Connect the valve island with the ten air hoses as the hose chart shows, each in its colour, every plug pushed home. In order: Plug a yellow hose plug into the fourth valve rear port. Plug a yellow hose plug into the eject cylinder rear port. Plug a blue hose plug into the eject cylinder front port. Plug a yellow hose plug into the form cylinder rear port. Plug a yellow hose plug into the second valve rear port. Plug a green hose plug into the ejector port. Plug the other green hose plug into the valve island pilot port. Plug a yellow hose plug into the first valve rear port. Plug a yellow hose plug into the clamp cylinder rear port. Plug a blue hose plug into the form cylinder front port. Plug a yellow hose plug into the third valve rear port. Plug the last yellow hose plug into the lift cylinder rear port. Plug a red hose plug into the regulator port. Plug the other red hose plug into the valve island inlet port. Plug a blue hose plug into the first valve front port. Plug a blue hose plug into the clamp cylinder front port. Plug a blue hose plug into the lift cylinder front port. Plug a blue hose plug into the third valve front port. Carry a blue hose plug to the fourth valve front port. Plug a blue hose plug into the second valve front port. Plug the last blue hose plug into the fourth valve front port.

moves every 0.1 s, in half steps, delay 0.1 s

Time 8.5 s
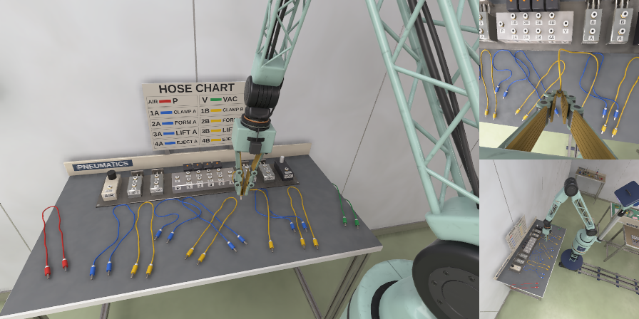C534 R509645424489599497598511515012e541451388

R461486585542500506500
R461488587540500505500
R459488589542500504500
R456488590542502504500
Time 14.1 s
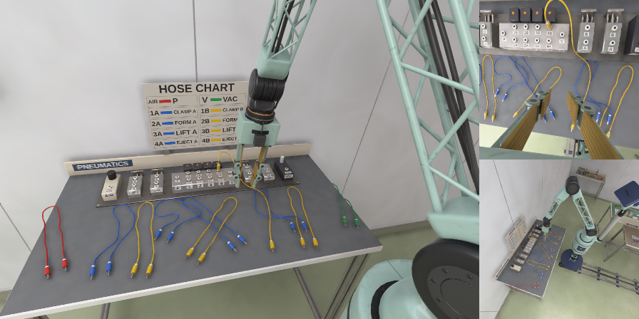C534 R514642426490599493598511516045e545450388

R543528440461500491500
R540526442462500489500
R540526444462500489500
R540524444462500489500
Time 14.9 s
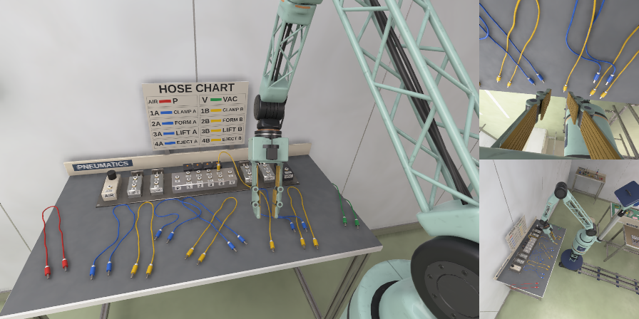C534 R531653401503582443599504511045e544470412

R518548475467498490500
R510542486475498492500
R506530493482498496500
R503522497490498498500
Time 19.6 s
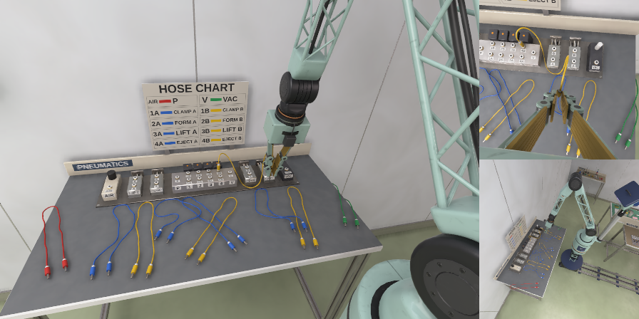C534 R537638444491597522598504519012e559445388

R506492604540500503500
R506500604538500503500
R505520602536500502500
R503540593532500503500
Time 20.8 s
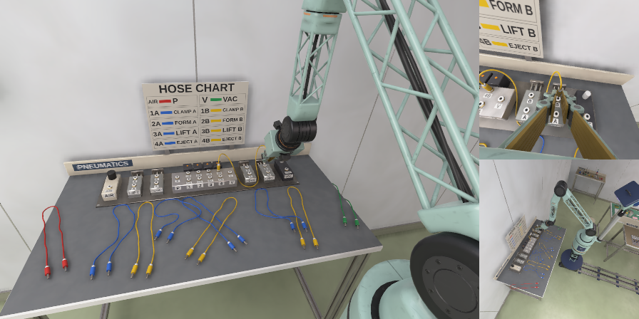C534 R539654483486576564597499523012e554472419

hold
hold
R500508500500498500500
R500516500
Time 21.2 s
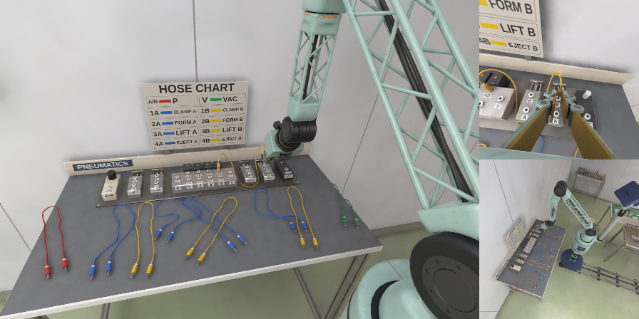C534 R539654483486576564597499523012e554472419

R500520500
R499520498
hold
hold
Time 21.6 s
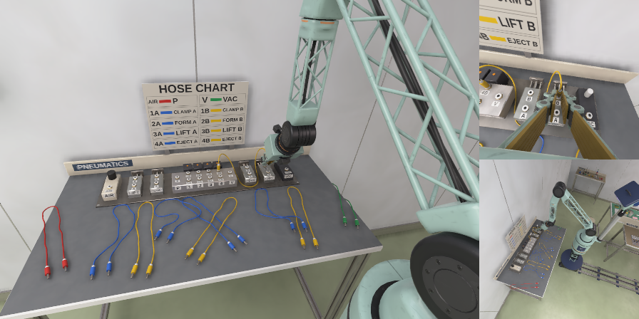C534 R539658483485576564597499523012e554476421

R500502502500500500500
hold
hold
R500510500
R500518500
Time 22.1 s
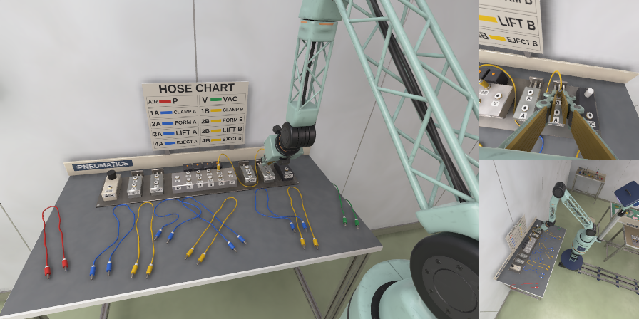C534 R539658483485575564597499523012e554476422

R500522500
R500522500
hold
hold
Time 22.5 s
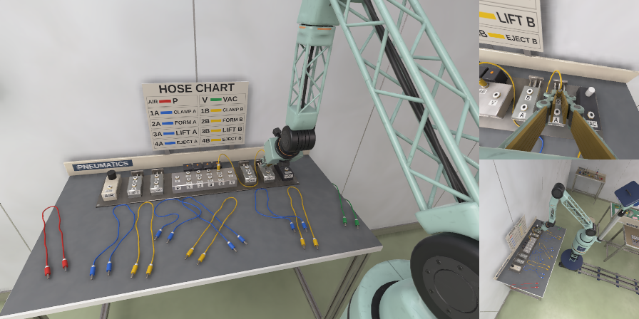C534 R539661483485574565597499523012e553480424

R500504500
R500500500
R500498498
hold
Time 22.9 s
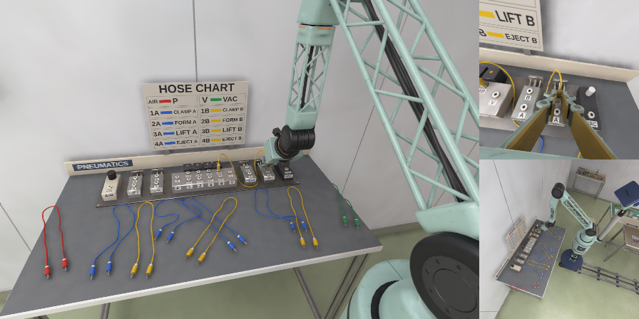C534 R539661483485575564597499523012e553479424

hold
R500498500498500500514
R498498500498500500509
hold
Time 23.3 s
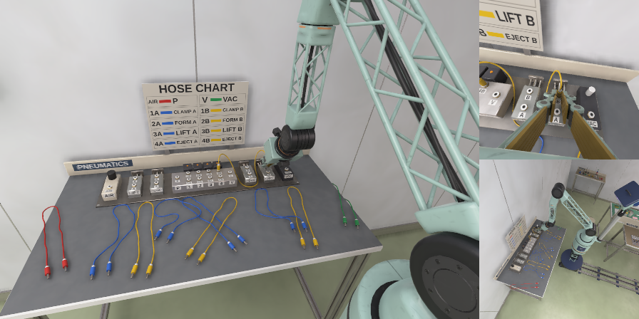C534 R539661483485576564597499523012e553479424

hold
hold
hold
R502492492
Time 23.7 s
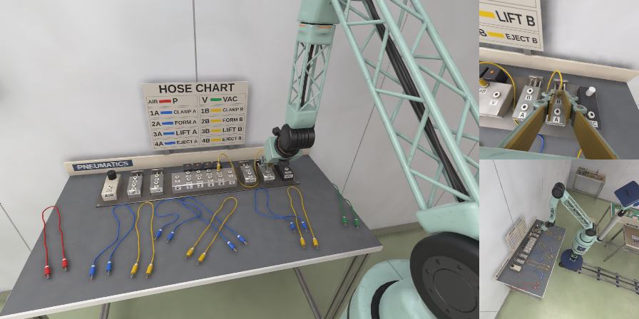C534 R539660483485576564597499523021e553478423

R505474479496500499500
R507452469490500498500
R507432469484500498500
R507422471480500497500
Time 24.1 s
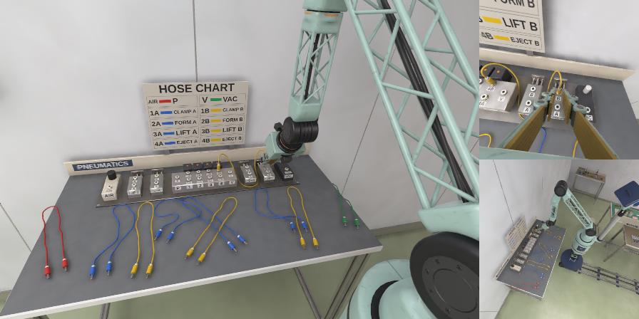C534 R540653478486578560597499523021e555472418

R506412475478500499500
R505408477476502498500
R518430459470502495500
R529462437464502494500
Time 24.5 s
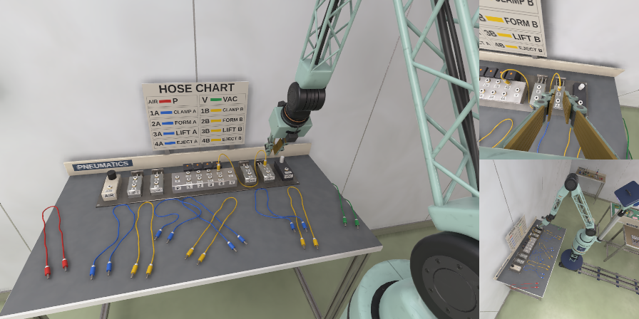C534 R542634472488587548597502522021e562451398

R535498430463502493500
R534522434461502493524
R531534437461504493500
R533534438461504493500
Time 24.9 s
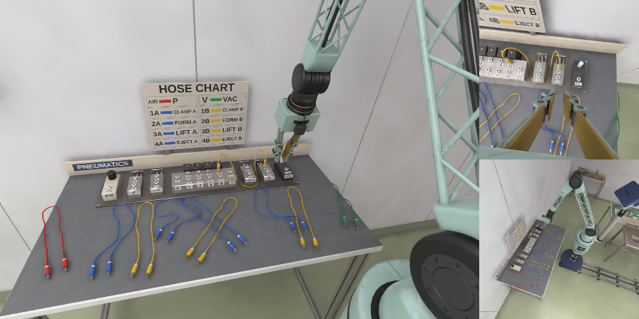C534 R549635457493597523598502520027e567445390

R531530437459502492500
R531530439459502492500
R530530443459504492500
R528530443459504492500
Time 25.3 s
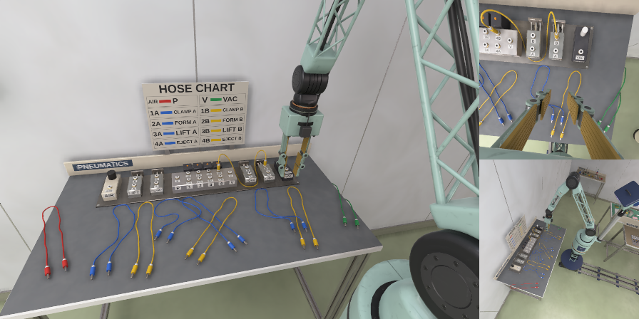C534 R556641444498600495598502518045e569450397

R527530445461502493500
R527530445461502493500
R524528448461504493500
R524530452459504492500
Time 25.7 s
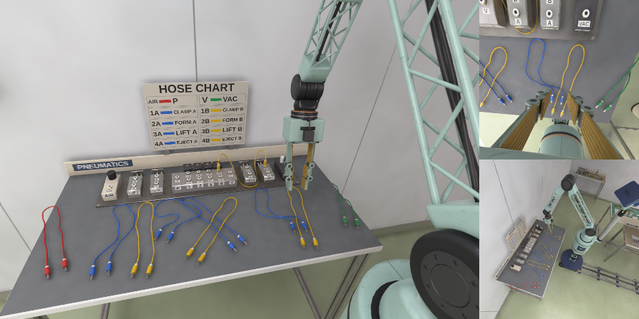C534 R562647432503595468599502515045e569459409

R523534454459502492500
R520538459460502495500
R516544465460502495500
R515548473461502493500
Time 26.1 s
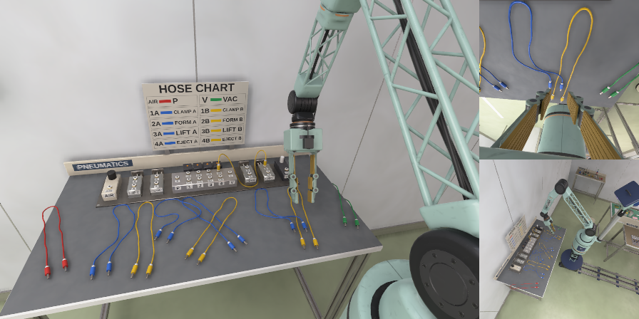C534 R566655423506581442599501512045e569475424

R508546483466500494500
R504538491476500496500
R501524494486500499500
R500514498492500498500
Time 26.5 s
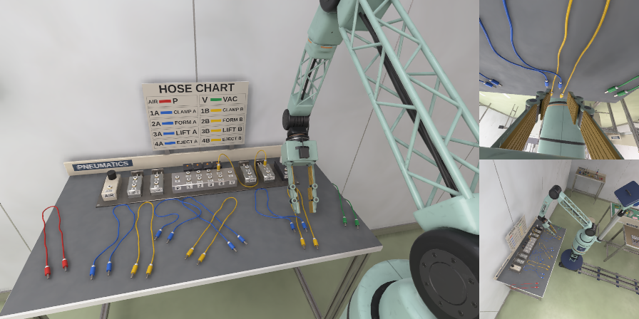C534 R568663419509566426599500511045e568496439

R500506498496500499500
R500504500
hold
hold
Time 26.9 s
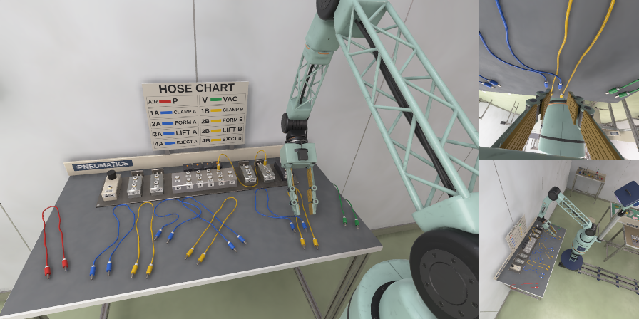C534 R568665419509564424599500511045e568500442

R503516486500498500474
R504530474
R502534476
R501528486502498500500
R501522494
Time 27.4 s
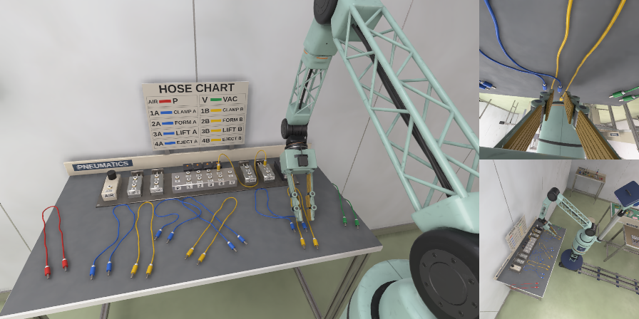C534 R568670415510564424599500512022e567504444

R500514498
hold
hold
R500500502502500500490
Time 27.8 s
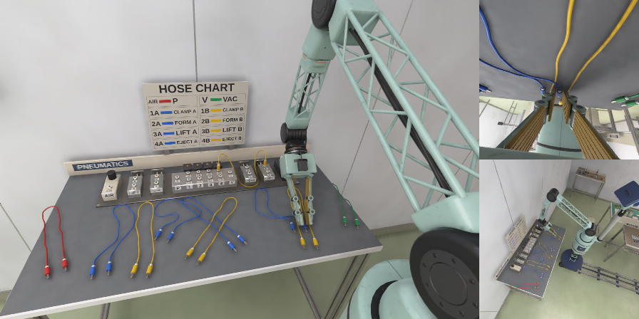C534 R569673414510564424599500513019e566506445

R500500500500500500481
R500500500
hold
hold
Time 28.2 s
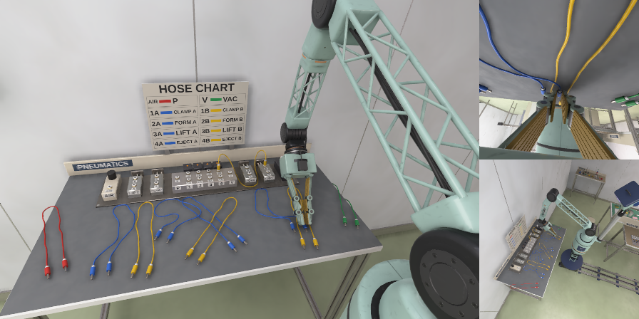C534 R569673414510564424599500513012e566506445

hold
R500486500508500502500
R500470502516502502500
R500454502526502502500
R499446506534500504500
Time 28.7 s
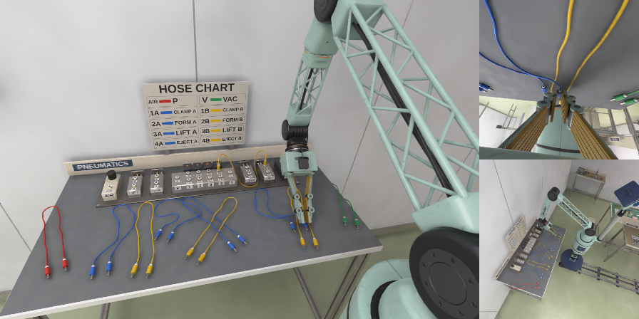C534 R569670415509568428599500513012e567500441

R496442509536498504500
R492444515536498504500
R489448520536500506500
R488448524536500506500
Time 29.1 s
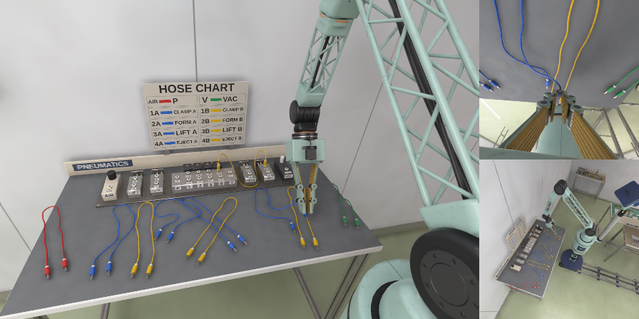C534 R568659417507586449599500513012e569474424

R486452532536498504500
R483458537536498504500
R482464543537498507500
R481468547537498507500
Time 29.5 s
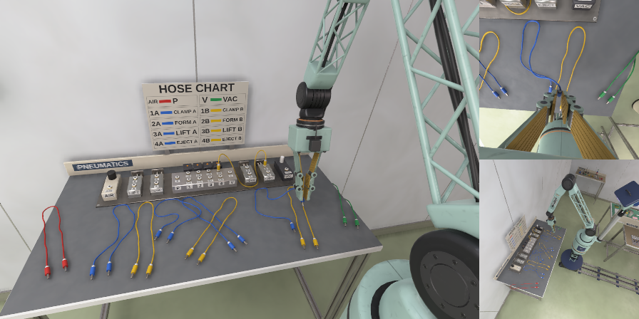C534 R564648423503596474599501514012e570456406

R476472552537498507500
R472476559537496507500
R471480563537496507500
R470484565539498507500
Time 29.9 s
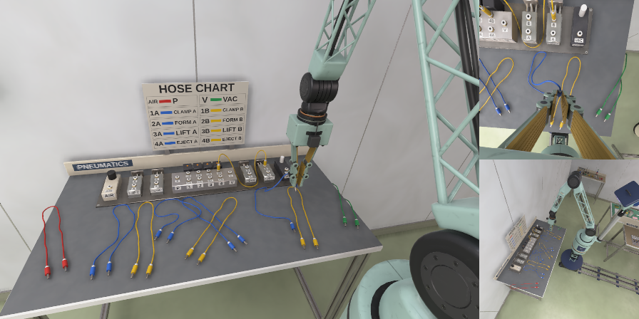C534 R559642435498600501599502517012e570447394

R469486569539498507500
R467484570539496507500
R464486576539496507500
R461496577539498507500
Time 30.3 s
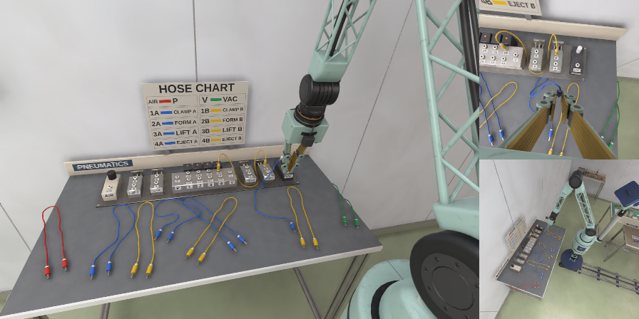C534 R552638450493596528598501520012e568445391

R462514582539498507500
R463534580539496507500
R471556561534498506500
R483570537528498504500
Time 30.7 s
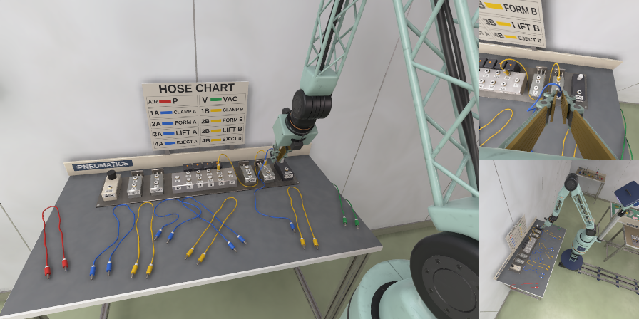C534 R544641467488584552598501522012e561453400

R492560517520498503500
R499542506512500503500
R500524498504500501500
R500516500
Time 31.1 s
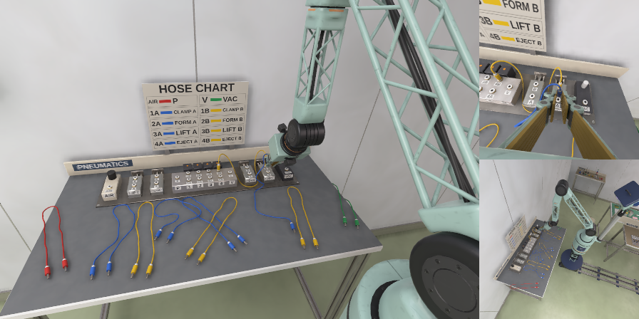C534 R541652472485576564597500523012e555470416

hold
hold
hold
R500508500498500500500
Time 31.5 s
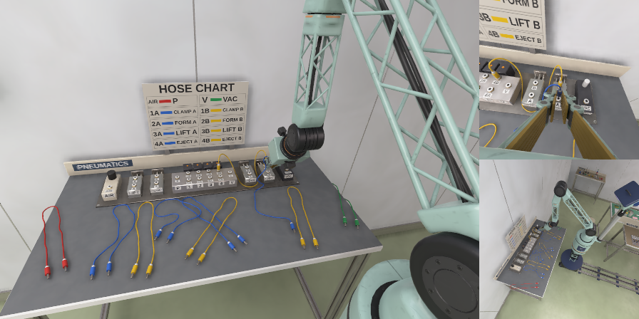C534 R541654472485575564597500523012e554472418

R502516500
R502518500
R500518500
hold
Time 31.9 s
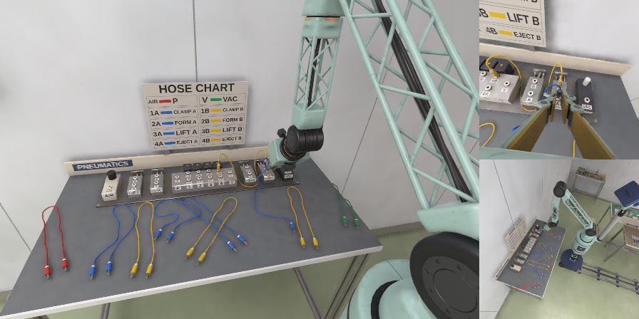C534 R542657472485576563597500523012e554474420

R500508498
hold
hold
R500510500
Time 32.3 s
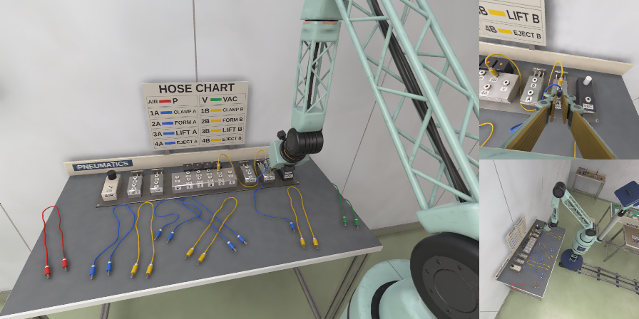C534 R541658472485576564597500523012e553476421

R500518500
R500520500
R500520498
R500520498
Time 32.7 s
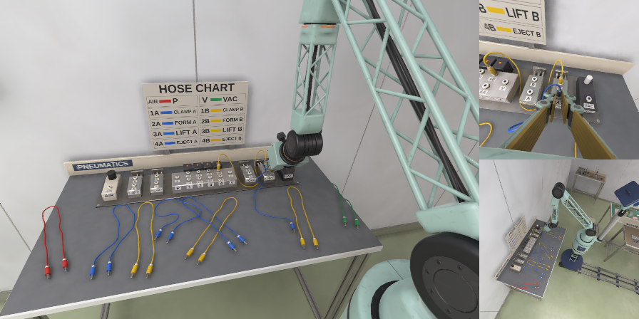C534 R541660472485575564597500523012e552478423

R500512500
R500504500
R500500500
R500498500
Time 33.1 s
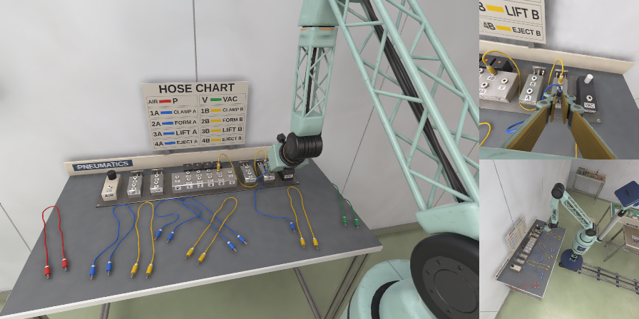C534 R542660472485576564597500523012e552479423

hold
hold
R500498500500500500514
R500498500500500500510
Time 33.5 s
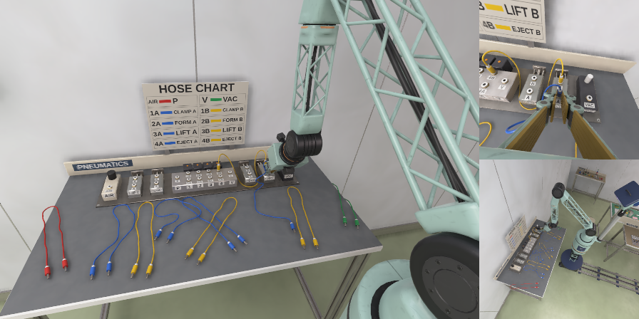C534 R542660472485576563597500523012e553478423

hold
hold
hold
hold
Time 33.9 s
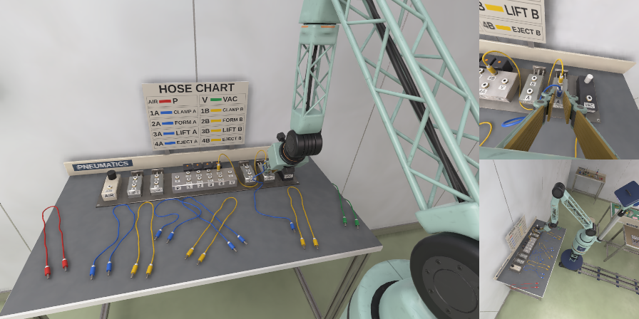C534 R542660472485576563597500523022e553478423

R502492492
R505476479496500499500
R507454471492500498500
R507434469488500499500
R505422470484502498500
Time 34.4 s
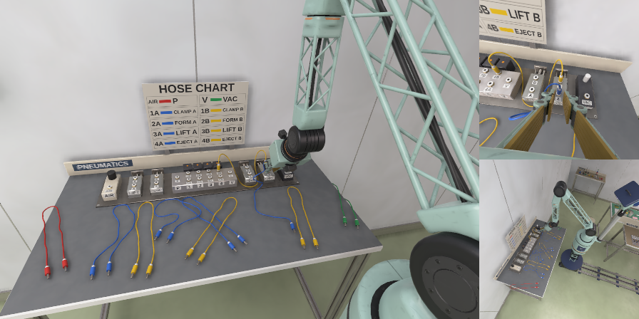C534 R542655468486578561597500523022e554471417

R505416477482502498500
R505414481482502498500
R517430463478502499500
R527452438472502497500
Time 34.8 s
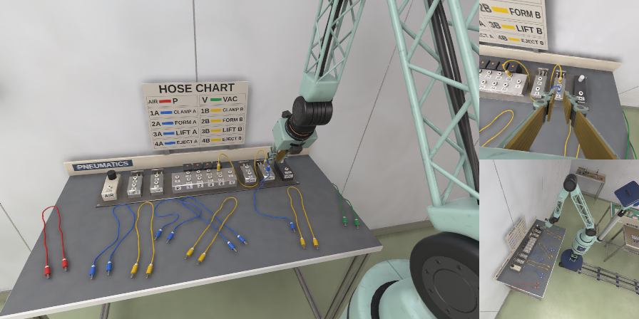C534 R544637463487584553598501522022e561450396

R535486430468502495500
R535516430464504494523
R534530434463504493500
R534530434461504493500
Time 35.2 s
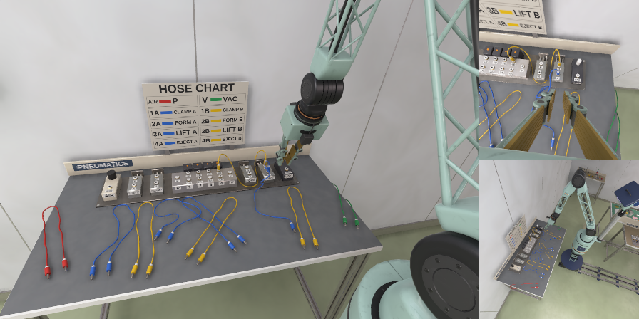C534 R551633448491594534598503519022e568441385

R534530432461504493500
R534530436460506495500
R533528438460506495500
R531528439461504493500
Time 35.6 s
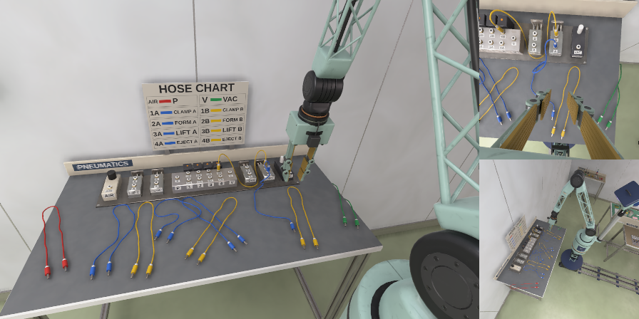C534 R558639434496600508599503515045e570444389

R530528441463504493500
R528528443462506495500
R528526443460504495500
R527526447460504495500
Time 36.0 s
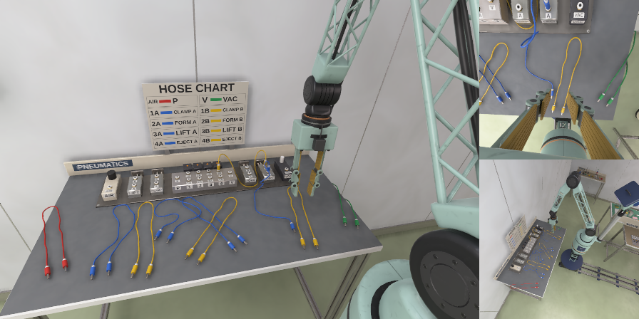C534 R565645421500598481599502511045e572450399

R526526449462506495500
R524528450462506495500
R521532454462504495500
R520536459462504497500
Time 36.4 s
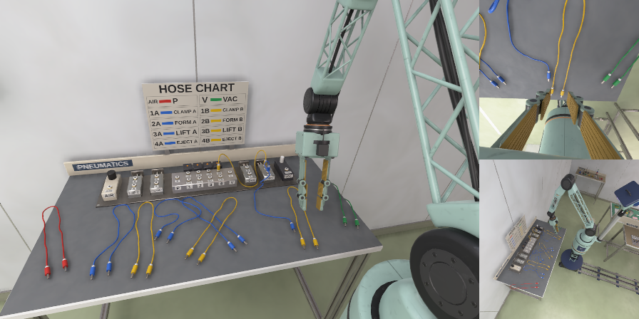C534 R570650410502589455600501507045e574462413

R518540467464504498500
R515546473464504498500
R507544481470502497500
R504536491478500499500
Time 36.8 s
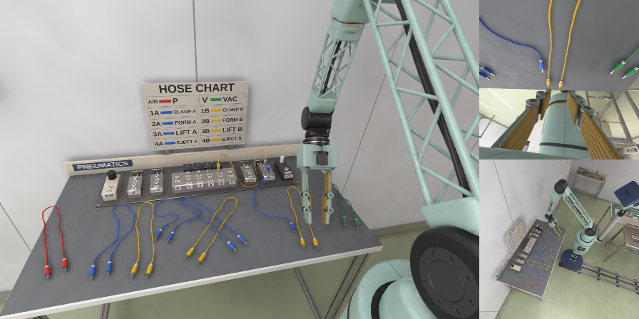C534 R574659402502574433600501503045e576482431

R501522496486500499500
R500514500492500498500
R500508500498500500500
hold
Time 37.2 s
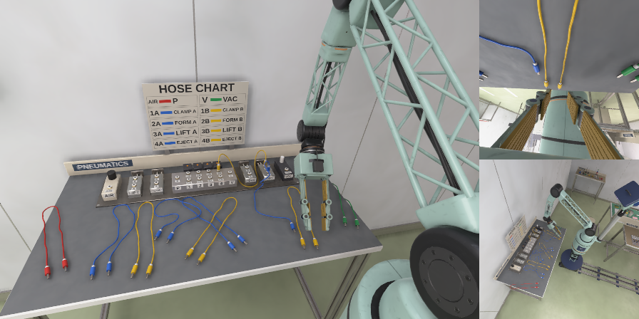C534 R575664401502564423600500503045e576495440

hold
hold
R499514485500498500478
R500530473500496500500
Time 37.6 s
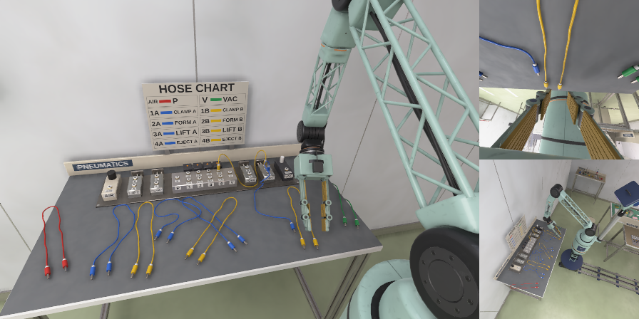C534 R575665401502564424600500503045e576495440

R500536475
R501528486
R501520494
R500512498
